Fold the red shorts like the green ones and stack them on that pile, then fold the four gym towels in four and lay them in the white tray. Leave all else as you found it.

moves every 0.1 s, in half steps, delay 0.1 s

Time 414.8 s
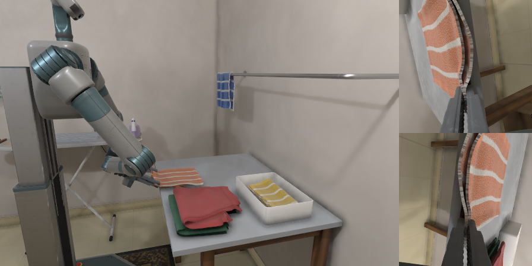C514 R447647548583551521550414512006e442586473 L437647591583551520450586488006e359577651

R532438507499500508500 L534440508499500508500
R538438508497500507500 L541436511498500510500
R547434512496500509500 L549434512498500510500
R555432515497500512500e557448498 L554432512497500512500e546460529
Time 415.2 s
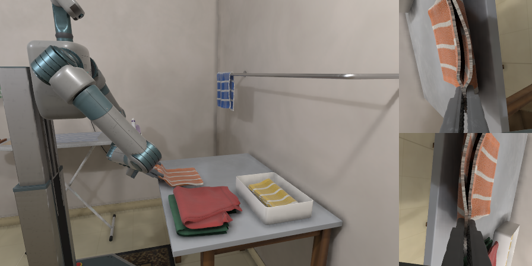C514 R453635550580556520555417513006e449581471 L443635593580556520445583487006e363573655

R560428513497500512500e560444497 L556428511497500512500e554458527
R562424512497500512500e559440495 L558424512497500512500e559456525
R561420509498500510500e555440493 L560420508498498510500
R560416506499500508500e553440492 L561416504498500510500
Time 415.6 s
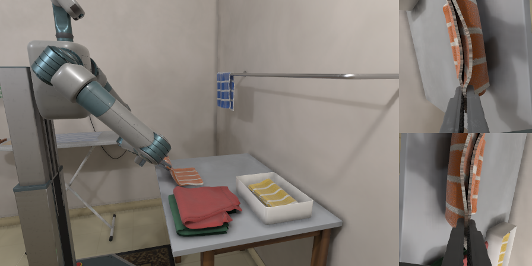C514 R464623552576563519561422515006e458572470 L453623595576562519440578486006e371566659

R562414503499500506500e553438488 L563412501497500507500
R564412497499500506500e552434485 L564410497497500507500
R565410495499502506500 L565410495498500506500
R565410491498502506500 L567410492499500506500
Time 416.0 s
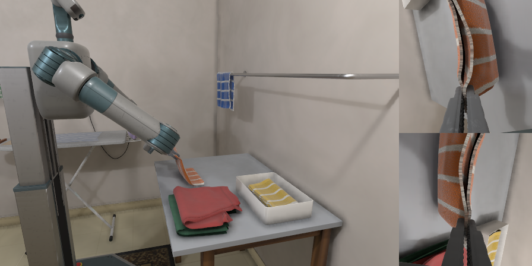C514 R475608553573566518564425515006e467562468 L464608596573566518436575484006e381560661

R566410489498500506500 L566410489499500506500
R565410486498500506500 L565410486499500506500
R565412485 L565412485499500506500
R564412484500500504500e537426470 L564412484e581452485
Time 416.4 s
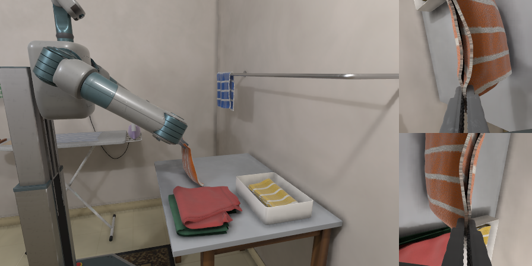C514 R486593551571569517567427516006e474551464 L476593594570569517433573484006e394554660

R563416481 L563416481e580452482
R561418478 L561418478
R558422477 L558422477
R556424476500500500500 L556424476499500502500
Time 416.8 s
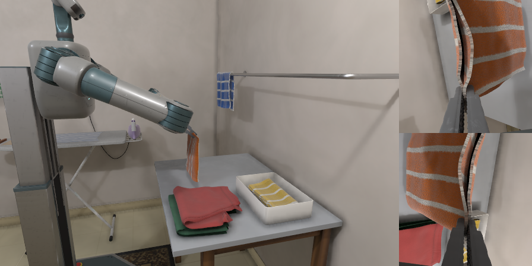C514 R497578548569570517568429516006e480540459 L487578591570570517432572484006e407547657

R554430475 L552428475
R550434474 L552432475
R548440475 L548438475
R543444475500500500500 L543444475
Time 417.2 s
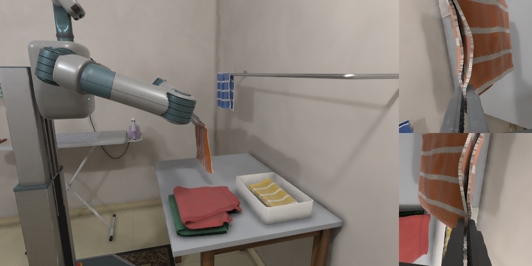C514 R505567545569570517568429516006e483531453 L495567588569571517431571484006e418541652

R538450477499500502500 L536452476
R532456481 L531456478
R521472487 L521472487
L509486493
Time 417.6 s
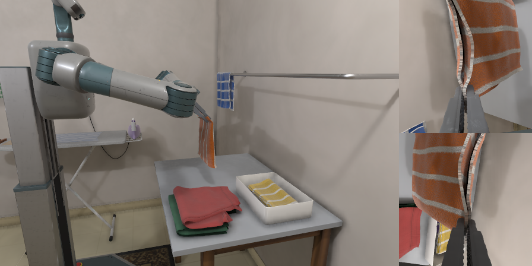C514 R512558541569571517569429517006e484524448 L502558584569571517431571484006e425536647

R500498496
hold
R496500498
hold
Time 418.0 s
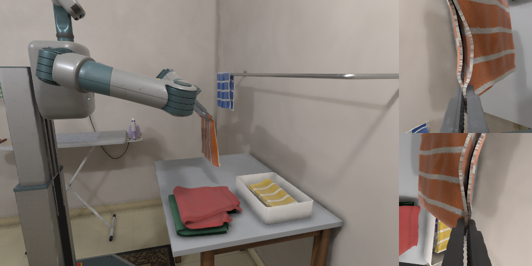C514 R514557540569571517569429517006e484523447 L504557583569570517431571484006e427535646

hold
hold
hold
R497502501
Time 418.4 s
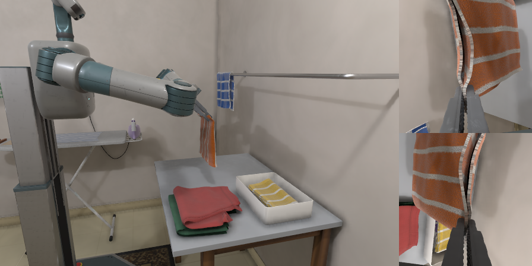C514 R514557540569571517569429517006e484523447 L504557583569570517431571484006e427535646

L498500499499500502500
hold
hold
hold
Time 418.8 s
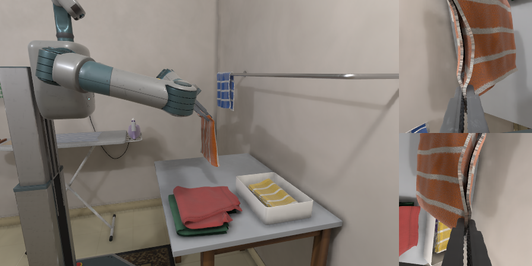C514 R514557540569571517569429517006e484523447 L504557583568571517431570484006e427535646

hold
L496500498 B502496500
B507486500
B513475500
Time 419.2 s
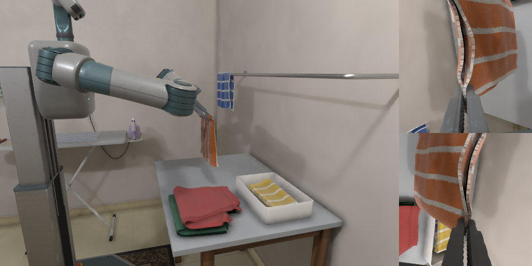C514 R514557540569571517569429517006e484523446 L504556582569571516431571484006e427535646

B519464501
B524455500
B527449500
B529445500
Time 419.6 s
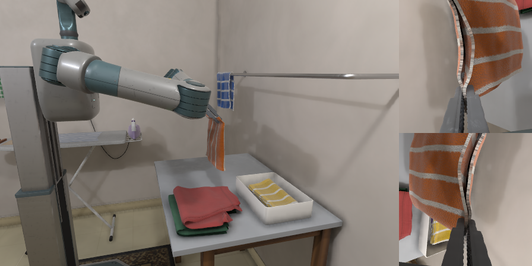C514 R527557525569571517569429517006e495523434 L517557568568571517431570484006e438535634

B530444501
B530444501
B528448500
B524453500
